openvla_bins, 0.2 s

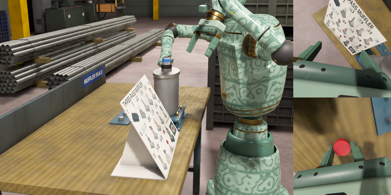R 107 4 2098, 1 96 28, -89 -11 43, 45. L 194 -173 1372, -45 89 1, -45 -24 86, 110. Base. Camera 602, -1 -96 -28

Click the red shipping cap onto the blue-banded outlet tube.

127 112 116 128 133 130 92 128 128 128 128 128 128 255 128 128 128
